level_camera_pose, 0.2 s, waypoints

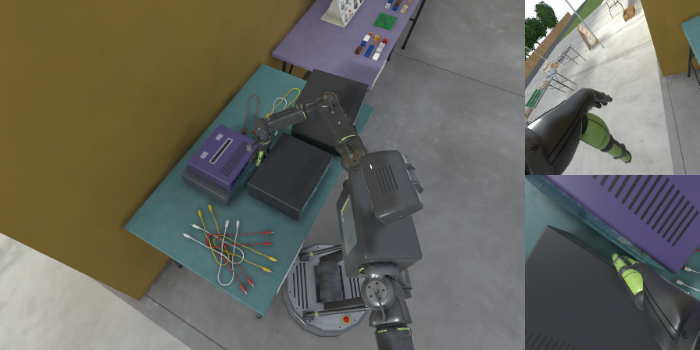R 53 1280 819, 63 64 -44, -52 77 37, 30, tips 55 104 75, 27 144 97, 4 153 102, -17 145 98, -40 121 88. L -9 952 -159, 0 100 0, 100 0 0, 96, tips 15 12 123, 21 -106 124, 4 -106 125, -13 -107 122, -28 -104 102. Base. Camera 1391, 0 86 51, 100 0 0
R513820455563564456448577537030t500500500i500500500m500500500r500500500l500500500 L498738210500600500600500500096t500500500i500500500m500500500r500500500l500500500 B500500500

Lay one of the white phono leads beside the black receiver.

R513822455563564456448577537030i500500499l499502497
